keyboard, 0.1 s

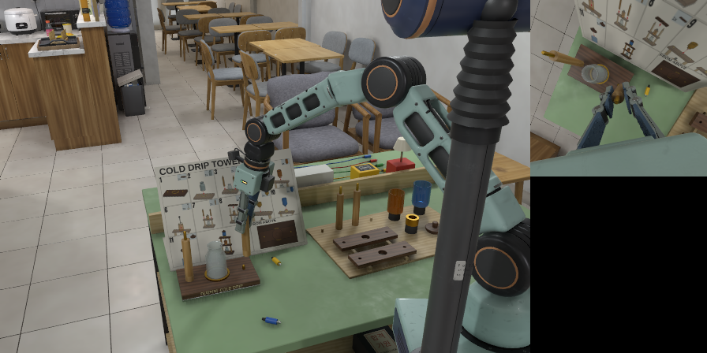R -71 636 1102, -21 97 12, 49 0 87, 21. Base. Camera 805, -1 41 91, 100 2 0

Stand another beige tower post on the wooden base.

> f5 s1 x9
